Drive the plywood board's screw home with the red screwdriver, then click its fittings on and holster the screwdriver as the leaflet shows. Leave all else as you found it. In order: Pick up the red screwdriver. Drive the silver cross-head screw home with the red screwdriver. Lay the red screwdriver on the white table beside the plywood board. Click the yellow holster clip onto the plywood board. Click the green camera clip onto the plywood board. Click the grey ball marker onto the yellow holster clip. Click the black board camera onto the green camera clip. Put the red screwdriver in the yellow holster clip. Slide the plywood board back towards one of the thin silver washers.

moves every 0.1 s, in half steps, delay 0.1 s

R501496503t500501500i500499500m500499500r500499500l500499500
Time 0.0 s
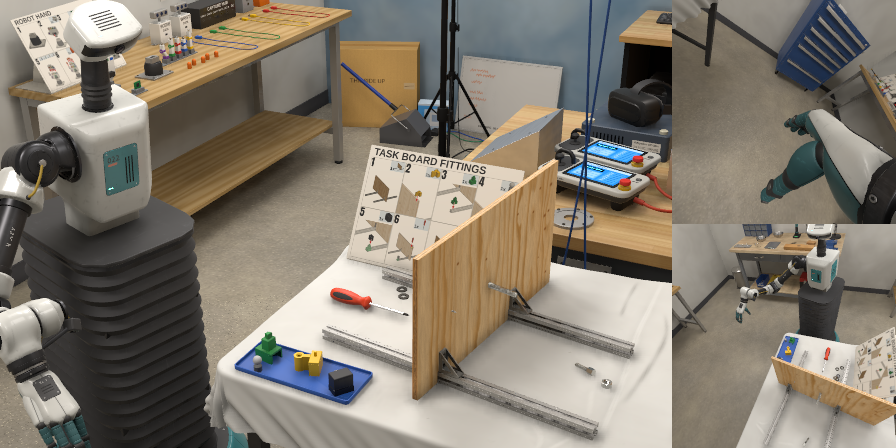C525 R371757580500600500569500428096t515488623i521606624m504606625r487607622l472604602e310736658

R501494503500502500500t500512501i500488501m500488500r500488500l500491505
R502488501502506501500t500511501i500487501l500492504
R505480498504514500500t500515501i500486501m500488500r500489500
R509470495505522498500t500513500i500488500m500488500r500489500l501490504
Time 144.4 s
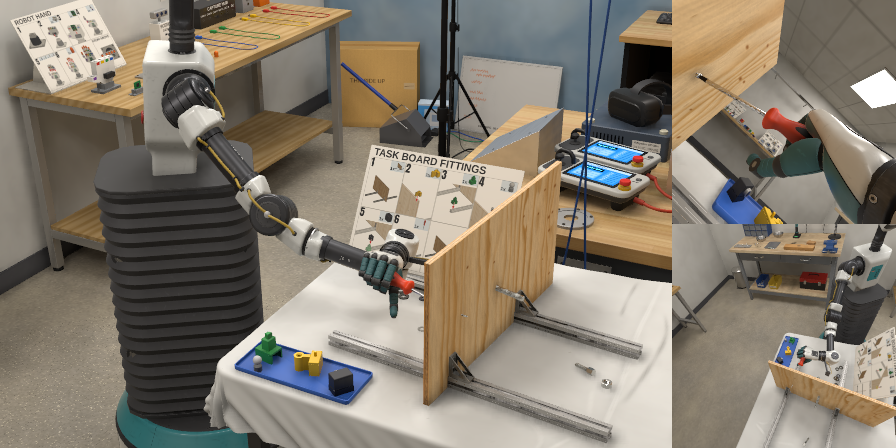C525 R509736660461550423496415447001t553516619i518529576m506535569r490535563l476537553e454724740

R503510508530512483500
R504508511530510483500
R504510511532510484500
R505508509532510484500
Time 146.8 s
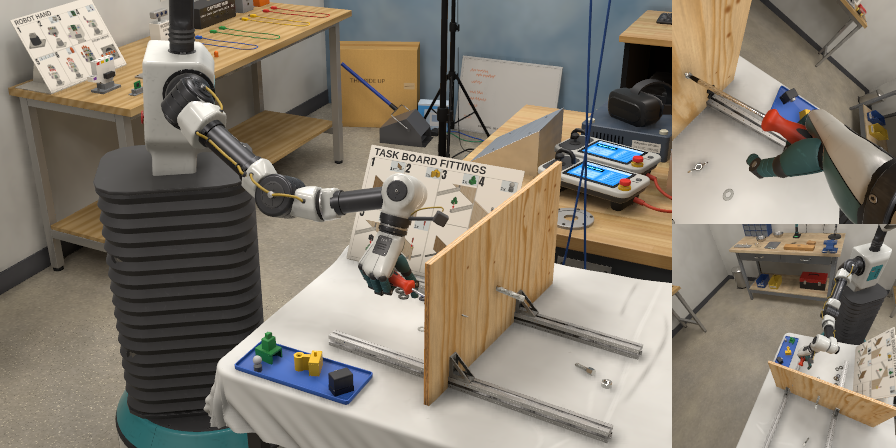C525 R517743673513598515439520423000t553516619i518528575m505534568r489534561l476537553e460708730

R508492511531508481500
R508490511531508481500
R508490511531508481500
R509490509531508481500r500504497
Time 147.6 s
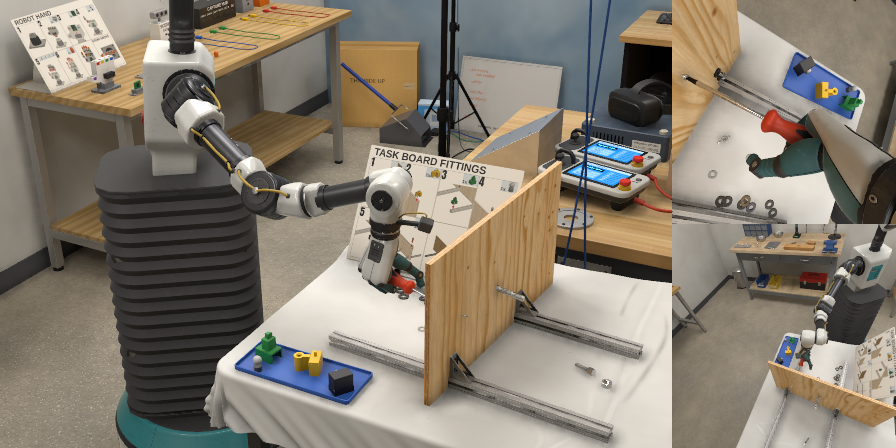C525 R521741677537583541441555441000t553516619i518528575m505535569r490535563l476537553e454704721

R508486506530508479500r501502493
R506484505529508481500
R506484507529508481500r500503495
R506486507531510481500r500503495
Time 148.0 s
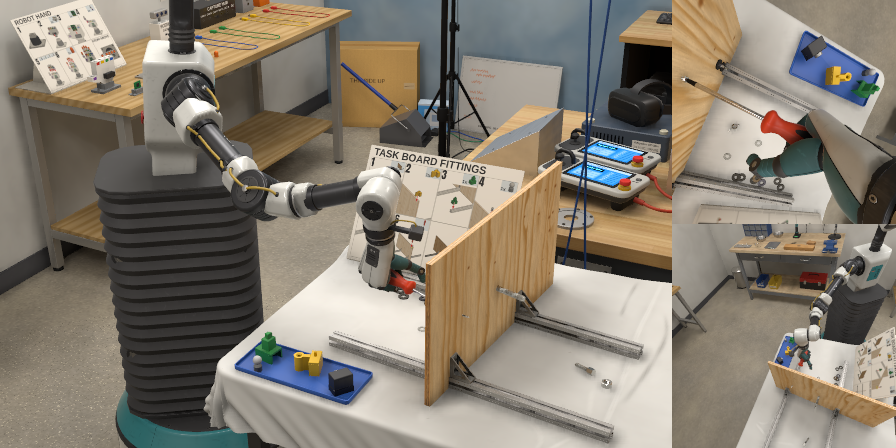C525 R523738679551568552446573457000t553516619i518528575m505535569r490535562l476537553e449701716

R505484504530508479500r501503495
R503484504530508479500r502502494
R503484504530508479500r502502493
R503484504529510481500r502502492
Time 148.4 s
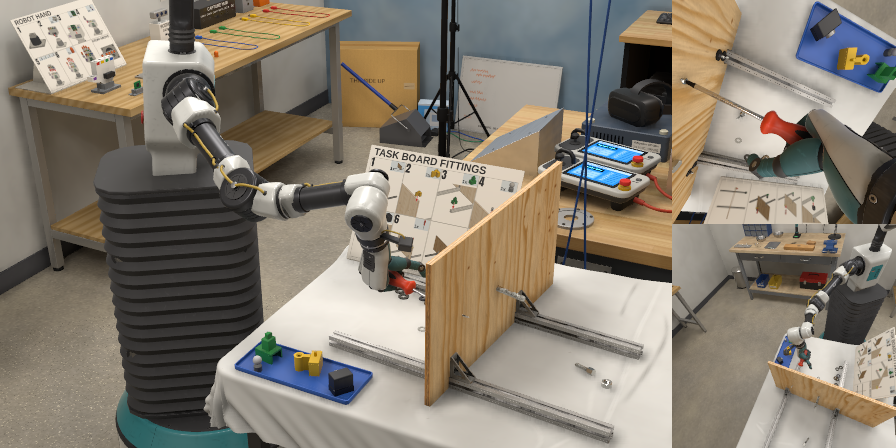C525 R525736679562552559455585474000t553516619i518528575m505535569r490535562l476537553e444698711

R504484502529510481500
R504486502529508481500
R504484502529508481500
R502484501529508481500
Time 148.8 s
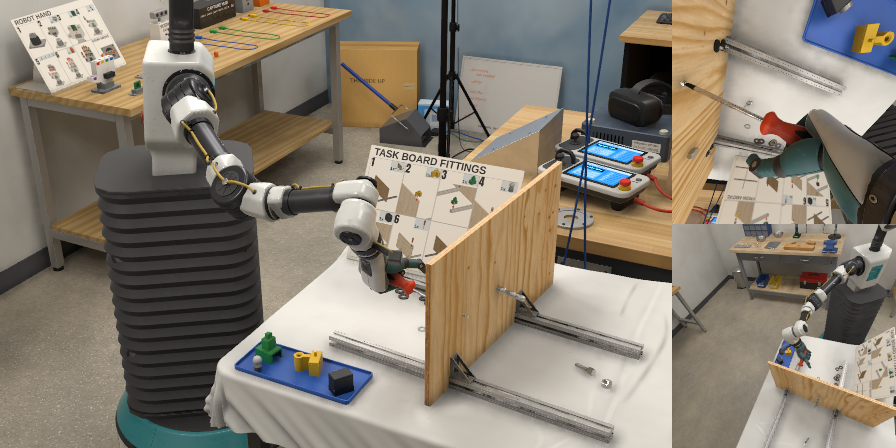C525 R526733680571533562465593491000t553516619i518528575m505534569r491534562l476537552e439696708

R500484500529510481500
R500486500530510479500
R500486500530510479500
R500484500524506478500
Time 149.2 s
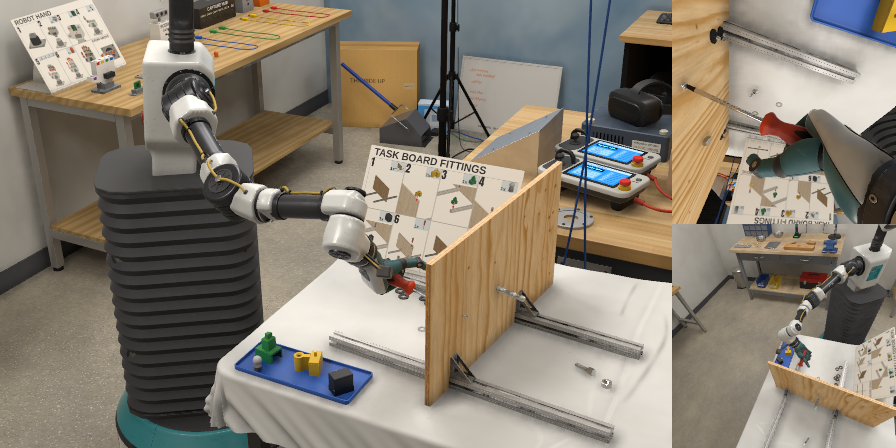C525 R527730679578513561477597509000t553516619i518528575m505534569r491534561l476537552e436694706

R499482502515504478500
R499486502506502483500
Rr499504498
R500492504
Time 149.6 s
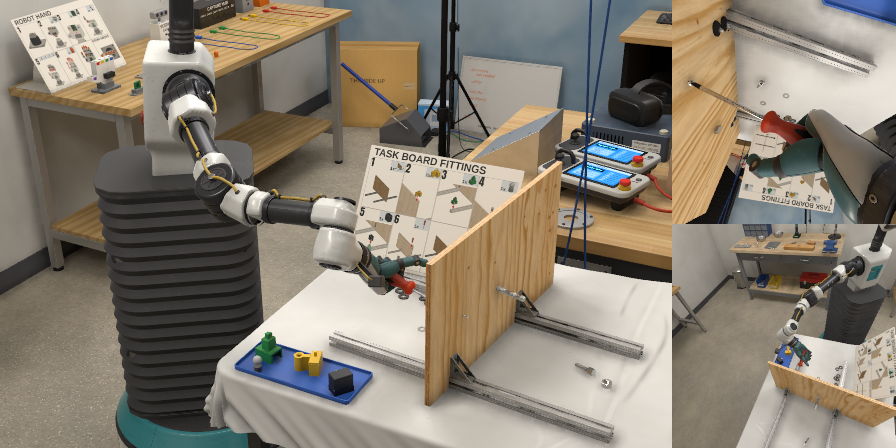C525 R527728679581500559488598516000t553516619i518528575m505534569r491534561l476537552e432693704

R500492504503500499500r498504499
Rr499504497
Rr500503496
Rr501502494
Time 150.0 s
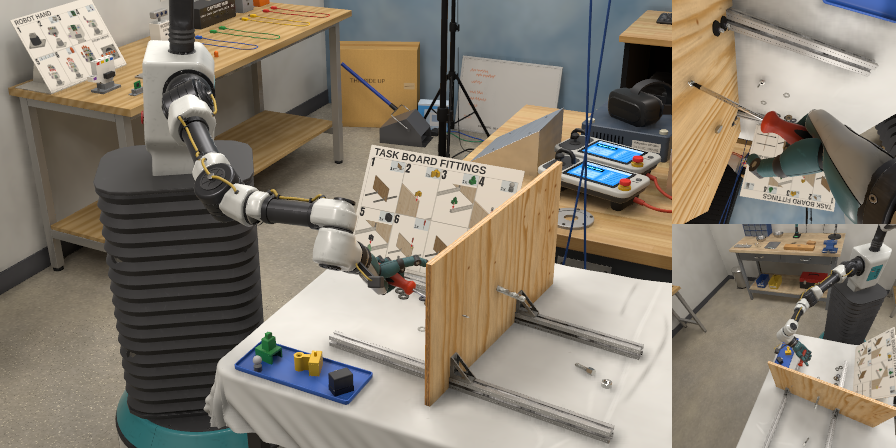C525 R527728679581499559488598517001t553516619i518528575m505535569r489535563l476537553e431693703

hold
hold
hold
hold
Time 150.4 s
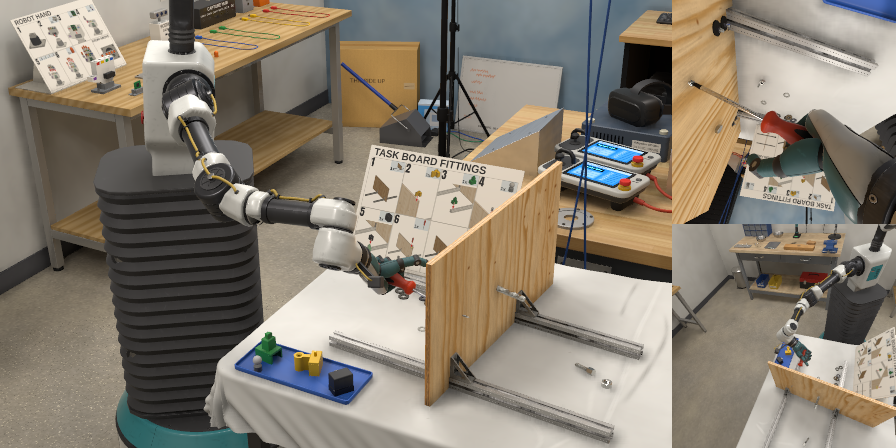C525 R527727679581499559488598517000t553516619i518528575m505535569r490534562l476537553e431693703

hold
hold
hold
hold
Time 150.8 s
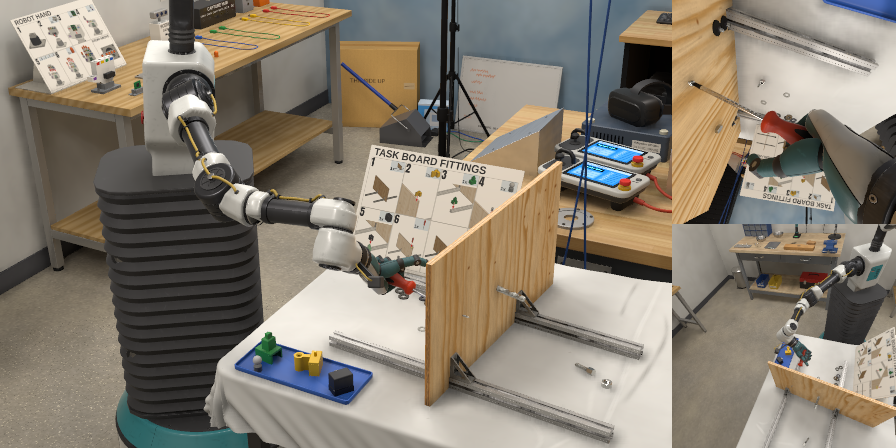C525 R527727679581499559489598517000t553516619i518528575m505534569r490534562l476537553e431693703

hold
hold
hold
hold
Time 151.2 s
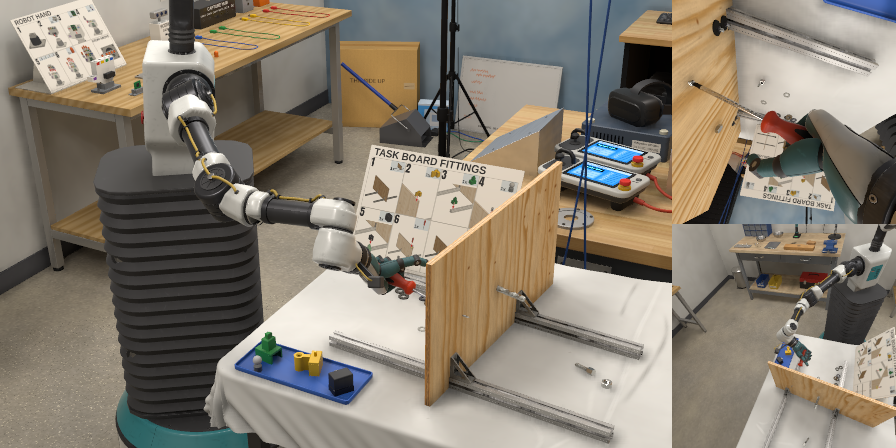C525 R527727679581499559489598517000t553516619i518528575m505534569r490534562l476537553e431693703

R497500505483494507500
R495506506467488518500
R493514506447484532500
R493520506438482542500
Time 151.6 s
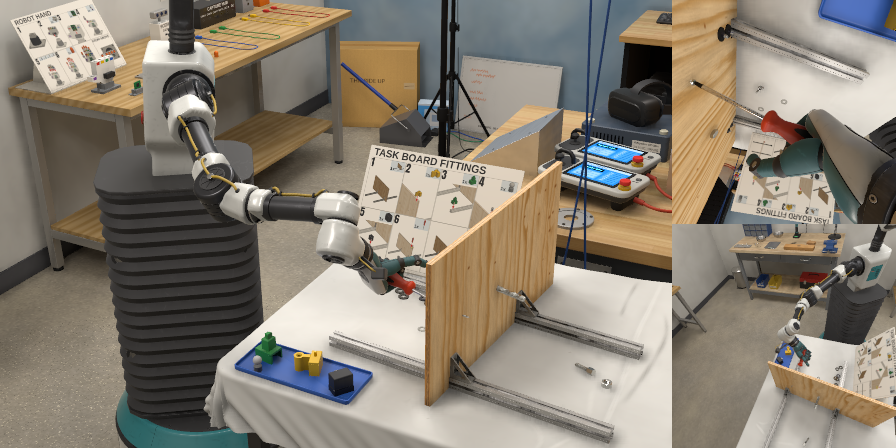C525 R527730679578513561481598504000t553516619i518528575m505534569r490534562l476537553e431693703

R490520502433482548500
R489518499432482550500
R486518496435482549500
R486516493435482549500
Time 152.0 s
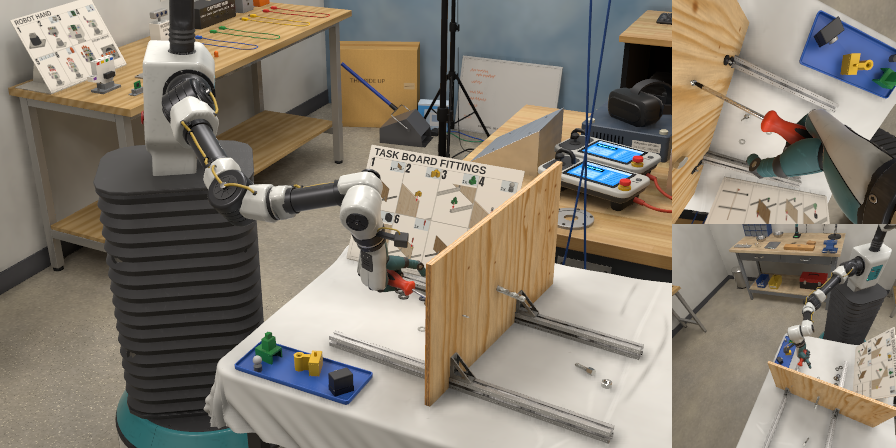C525 R524737678560559554455581462000t553516619i518528575m505534568r490534561l476537553e437698708

R485512490436484547500
R485510490435484549500
R484508488436482547500
R483506485435482549500
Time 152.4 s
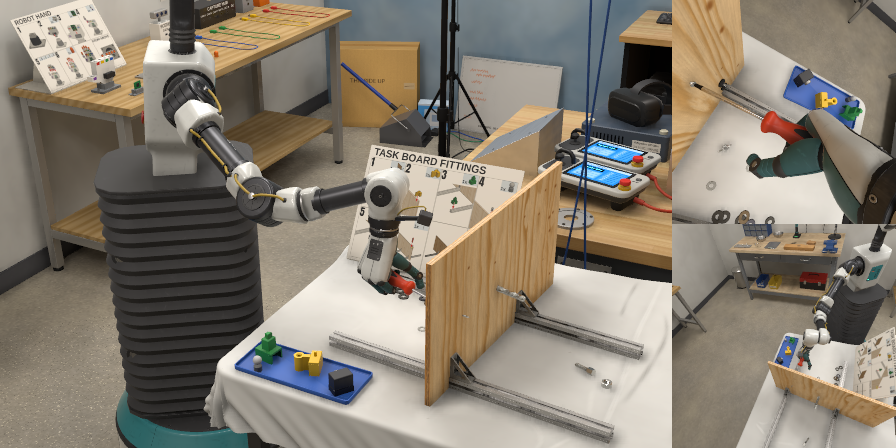C525 R520741674532591528442542430000t553516619i518528575m505534569r490534562l476537553e450707720

R480502482431482551500
R479498479428482554500
R480492477424480557500
R479488474422478558500
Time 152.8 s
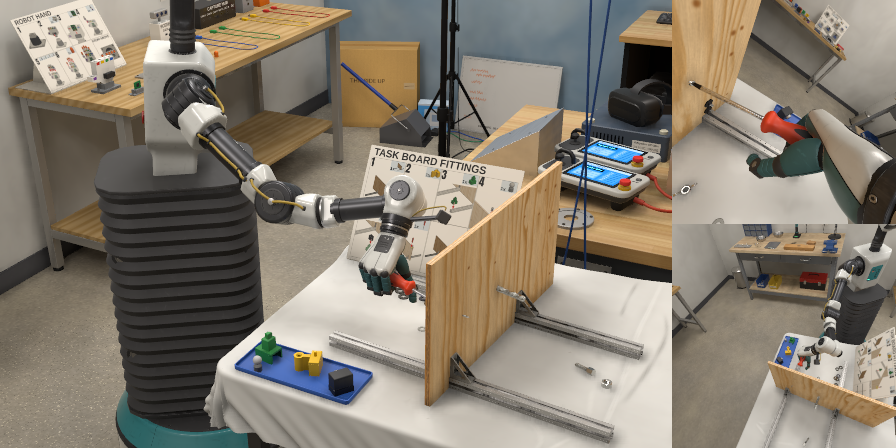C525 R515743668499599486446488417000t553516619i518528575m505534568r490534561l476537553e458713732

R481482475419478559500
R483478476416478560500
R486472478416478560500
R489468481419478559500
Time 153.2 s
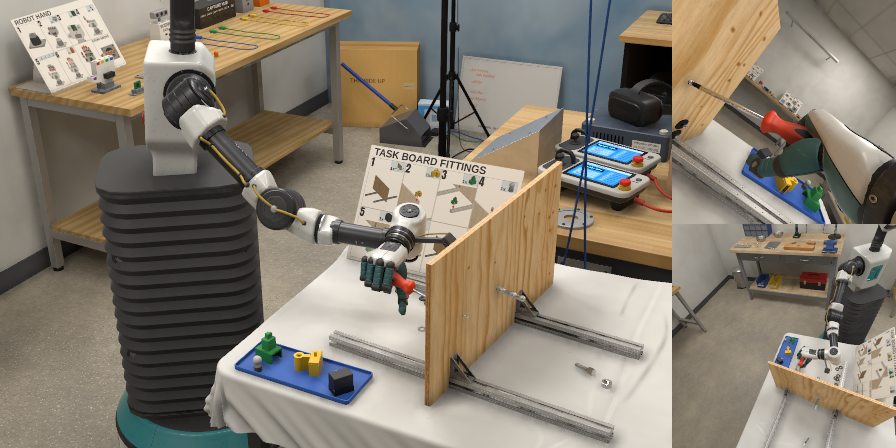C525 R511739661470573438473431433000t553516619i518528575m505534568r490534561l476537553e458720740

R493470486432480550500
R495476491448484540500
R497484496471490524500
R498494499490496515500
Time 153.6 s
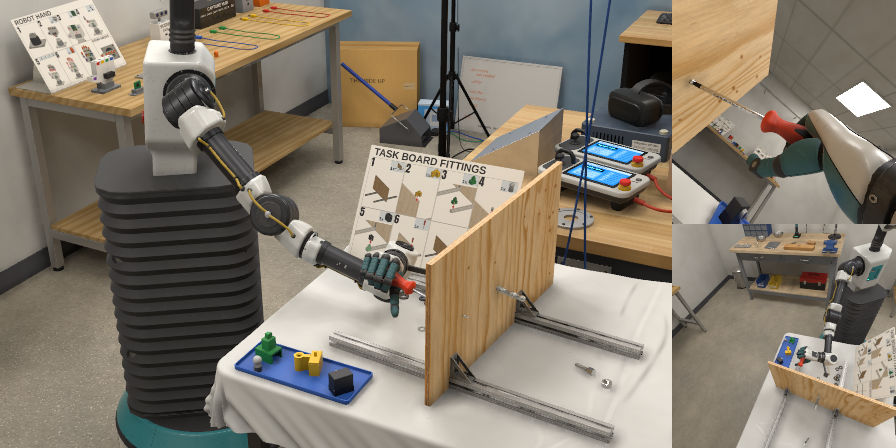C525 R509733657462530412505406465000t553516619i518528575m505534568r490534562l476537553e454724739

R499500502506500510500
R499504502512502508500
R498508504520504500500r500504497
R498510504524506491500
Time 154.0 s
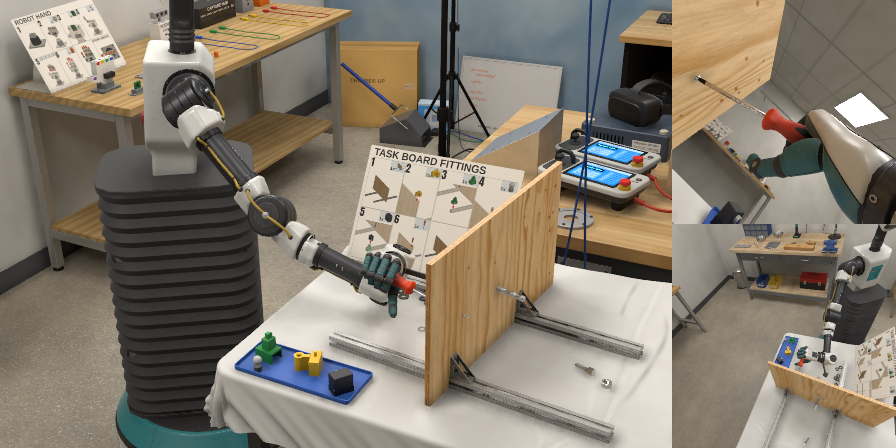C525 R509733657461529413511407464001t553516619i518529576m506535568r490534562l476537553e453724739

R499512506529510485500
R501512507530512483500
R502512510530512483500r500503495
R503510508529510485500
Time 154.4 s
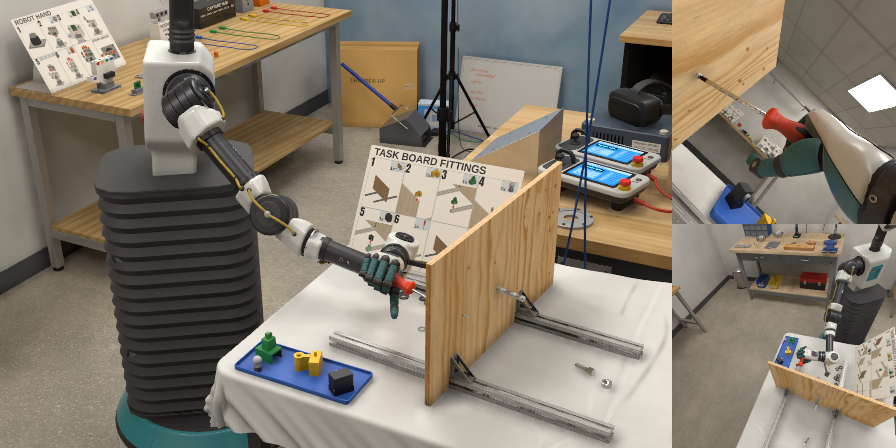C525 R509736658461547421498414450001t553516619i518529576m506535569r491534563l476537553e454724740

R503510508529510485500
R503510508529510485500
R504510511530512483500
R506508512532512484500
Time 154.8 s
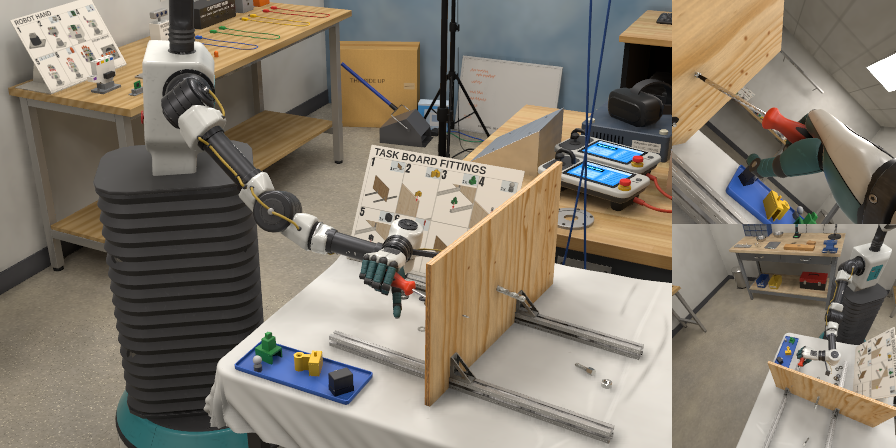C525 R510738660464561430487422439001t553516619i518529576m506535568r491534562l476537553e456722740

R506508512532512484500
R506506512532510484500
R506506510530510483500
R506506510530510483500
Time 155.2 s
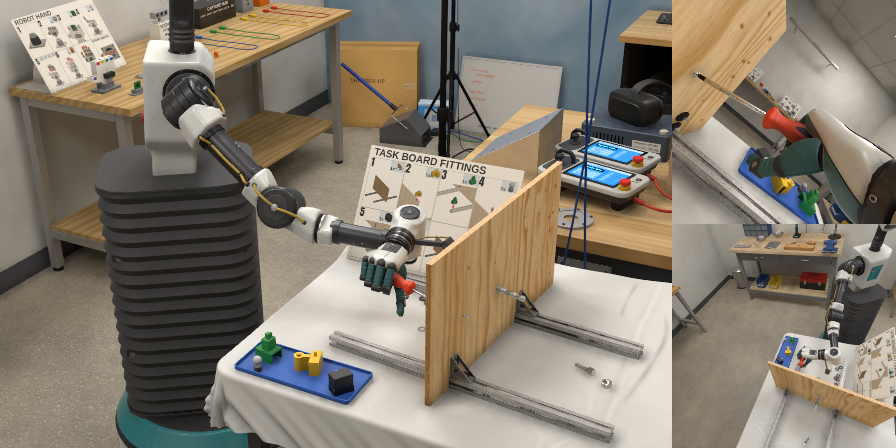C525 R511741663469578446472438426001t553516619i518529576m506534568r491534562l476536553e459720740

R507504512529510485500
R507504512529510485500r499504498
R507502512529510485500
R507502512529510485500
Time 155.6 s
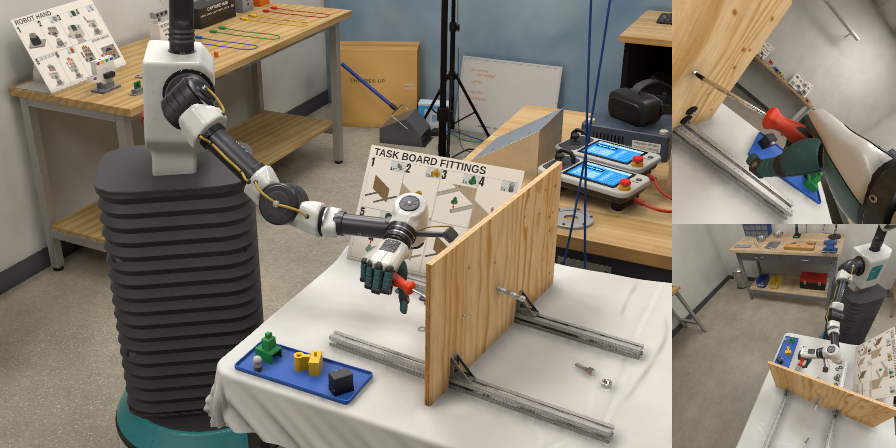C525 R512742665476588460462453420000t553516619i518528576m506534567r491534561l476536553e460717739

R507500512529510485500
R509500513529510485500
R509498513530508483500r500504497
R510500511530508483500
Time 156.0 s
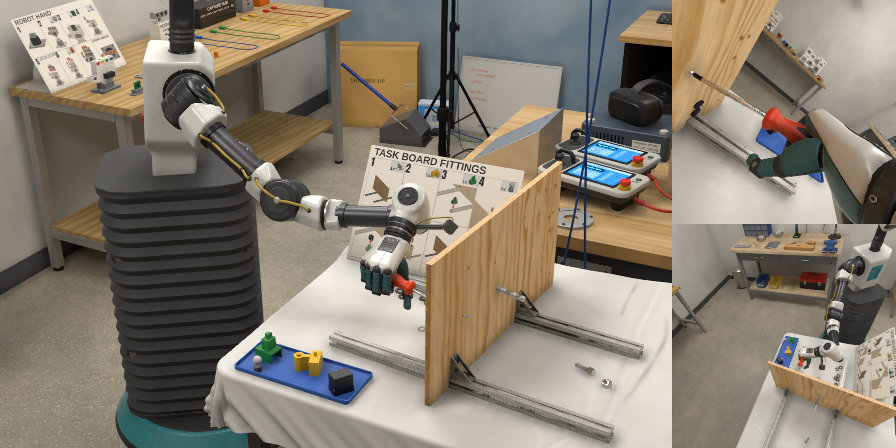C525 R513743667486597479451475416000t553516619i518528575m506534567r490534562l476537553e461714737

R508498511529508485500
R510498511529510485500
R509496513530510483500
R510496511530508483500
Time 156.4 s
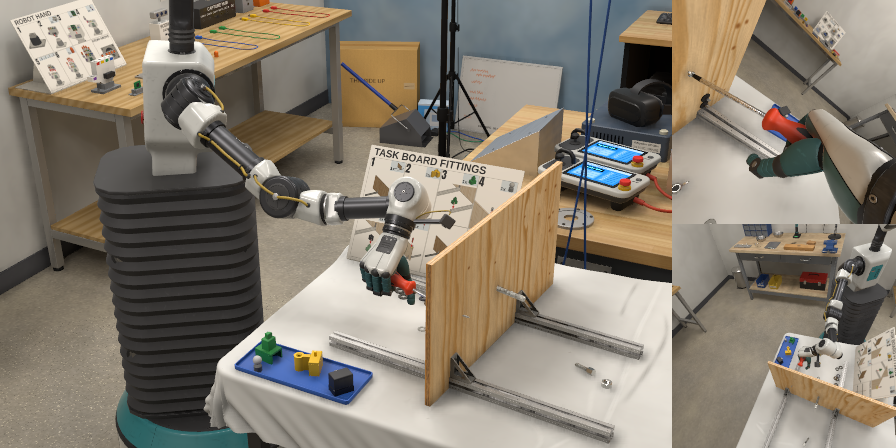C525 R515744670496600493446492416000t553516619i518528575m505534568r490534562l476537553e462711734

R510496511530508483500
R510494511530508483500
R510494511530510483500r500503495
R510492511530508483500r500502494
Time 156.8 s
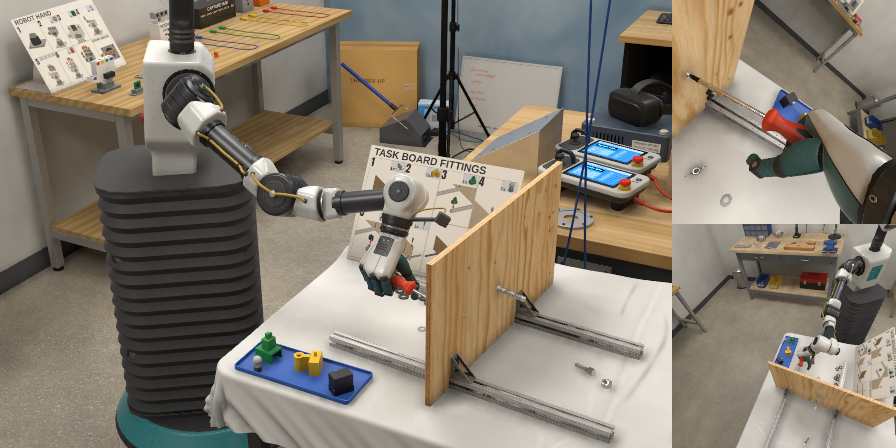C525 R517743672510599512441516421000t553516619i518528575m505535568r490535563l476537553e461708731

R510492511531508481500r501502493
R508492511531508481500r501502492
R508490511531508481500r502502492
R508490511531508481500
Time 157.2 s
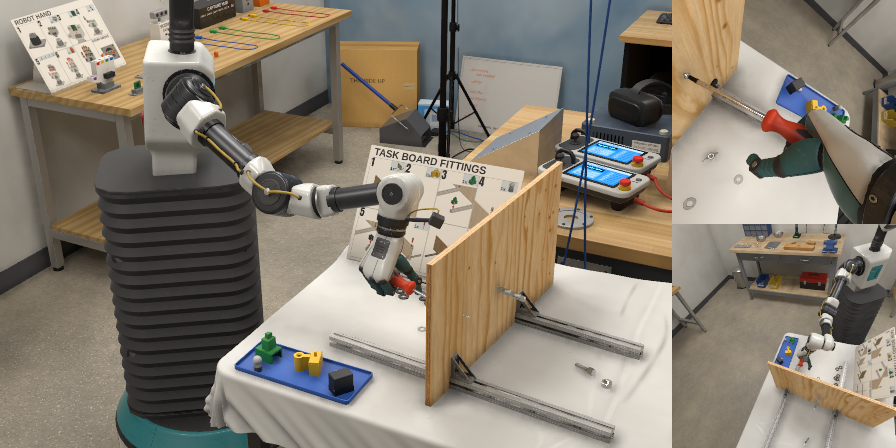C525 R519743674523594527439535429000t553516619i518528575m505535568r490534562l476537553e459706727

R509488509529508481500
R509488509531508481500
R507488508531508481500
R507486508531510481500
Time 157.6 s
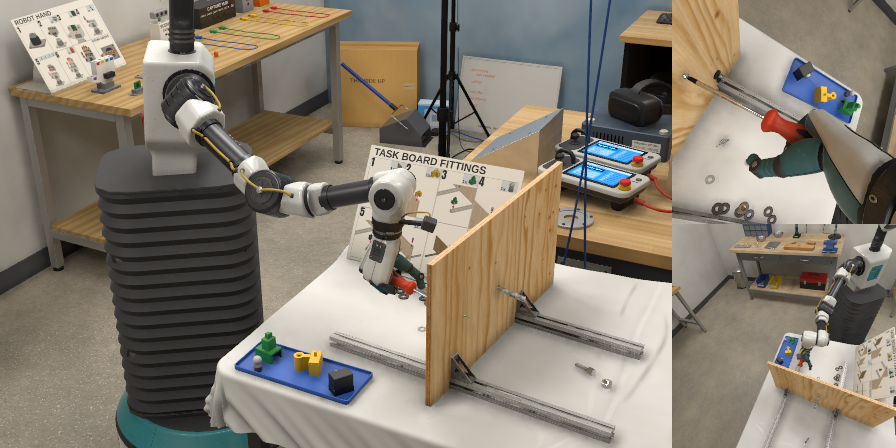C525 R521741676536584540441553440000t553516619i518528575m505534568r491534561l476537553e456703722

R507486508529510481500
R506486507530508479500r499504498
R506486505532508480500r499504499
R505486504531508481500r498505499
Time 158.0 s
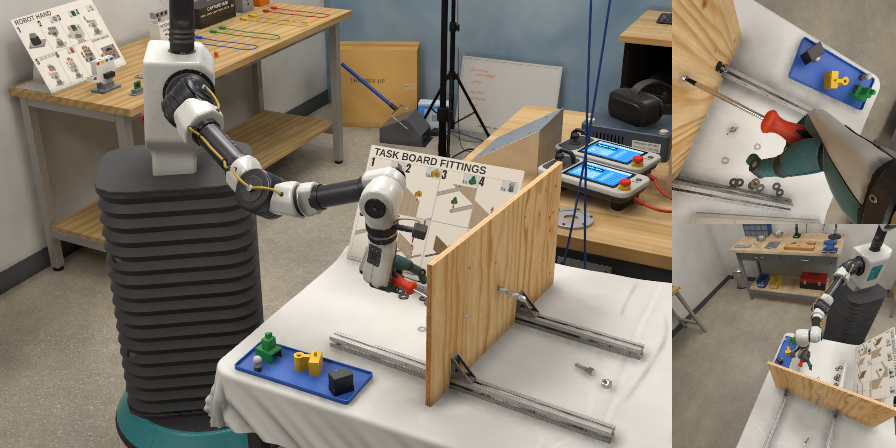C525 R523739678549572550445570453000t553516619i518528575m505534569r490534562l476537553e451701717

R506484505531510481500r499504497
R505484504529508481500r500503495
R505484504530508479500r502502492
R505484504530508479500
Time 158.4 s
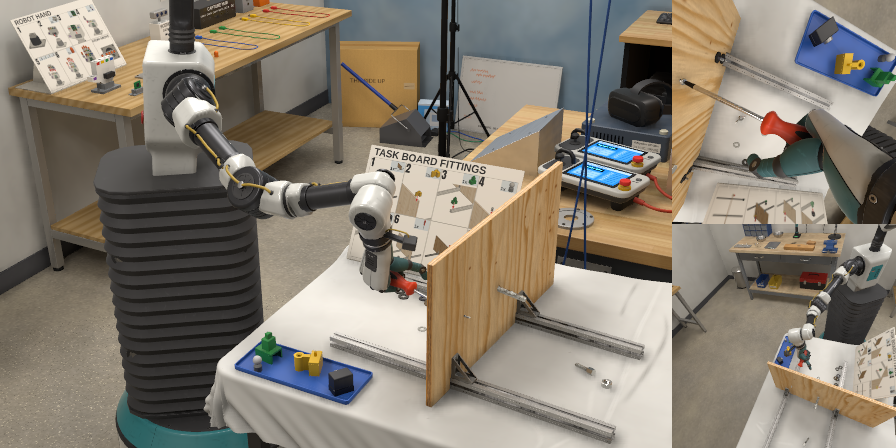C525 R525737678558558557451581468000t553516619i518528575m505535570r489536564l476537553e447698713

R505484504530510479500
R503482504529510481500r500503495
R501484503529508481500r501503495
R501484503529508481500
